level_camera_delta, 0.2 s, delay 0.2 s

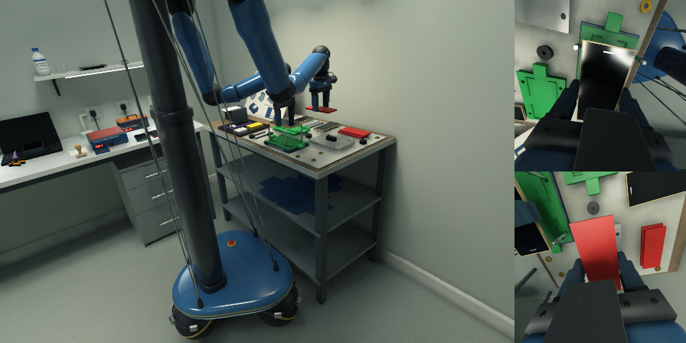R 258 342 1301, 0 100 0, 81 0 58, 57. L 92 391 1296, 0 100 -1, -80 -1 -60, 69. Base. Camera 1296, -4 44 90, 100 10 0

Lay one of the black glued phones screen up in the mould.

R500500500500500500488 L497561496500502499488
